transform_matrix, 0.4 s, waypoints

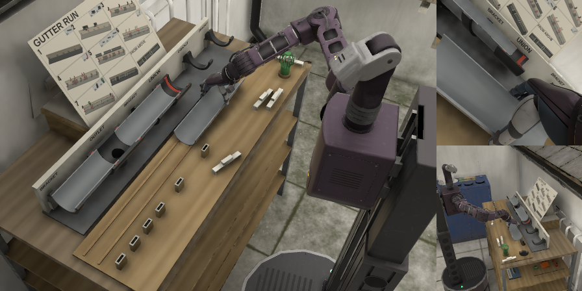R 478 -340 51, 0 0 -100, 98 -20 0, 80, tips 13 -9 103, 17 84 106, 4 81 105, -10 82 102, -24 80 90. Base. Camera 151 750 1116, 18 -63 -75, -96 -29 2
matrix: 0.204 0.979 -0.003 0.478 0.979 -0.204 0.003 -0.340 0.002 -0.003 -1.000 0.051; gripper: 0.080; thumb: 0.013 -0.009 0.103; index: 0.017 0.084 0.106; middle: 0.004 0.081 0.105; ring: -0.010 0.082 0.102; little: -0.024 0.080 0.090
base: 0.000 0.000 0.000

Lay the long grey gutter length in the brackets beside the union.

matrix: 0.203 0.979 -0.004 0.496 0.979 -0.203 0.007 -0.366 0.006 -0.005 -1.000 0.121; gripper: 0.064; thumb: 0.012 0.011 0.106; index: 0.017 0.075 0.108; middle: 0.004 0.078 0.105; ring: -0.010 0.078 0.103; little: -0.024 0.081 0.090
